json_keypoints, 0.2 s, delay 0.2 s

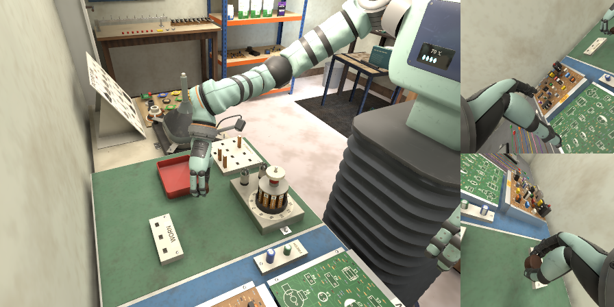R 564 -147 119, -2 0 -100, 65 76 -1, 22, tips 12 21 104, 20 55 105, 6 57 106. L 397 244 316, 0 0 -100, -100 0 0, 81, tips 13 10 103, 18 -89 104, 3 -90 105. Base. Camera 715 301 562, -36 -72 -59, -90 43 2
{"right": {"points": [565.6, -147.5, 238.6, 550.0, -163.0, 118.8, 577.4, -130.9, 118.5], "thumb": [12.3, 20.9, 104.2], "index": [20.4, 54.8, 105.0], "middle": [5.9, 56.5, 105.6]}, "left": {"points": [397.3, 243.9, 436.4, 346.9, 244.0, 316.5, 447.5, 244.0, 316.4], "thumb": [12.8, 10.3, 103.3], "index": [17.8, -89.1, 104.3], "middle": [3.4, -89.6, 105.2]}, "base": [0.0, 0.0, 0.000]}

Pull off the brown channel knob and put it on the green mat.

{"right": {"points": [578.7, -150.8, 154.1, 569.4, -161.4, 34.2, 587.2, -140.6, 34.1], "thumb": [13.3, 35.2, 100.3], "index": [19.4, 48.9, 103.5], "middle": [5.2, 48.6, 102.8]}, "left": {"points": [397.2, 243.9, 436.5, 346.7, 244.0, 316.5, 447.3, 244.0, 316.4]}, "base": [0.1, 0.0, 0.000]}
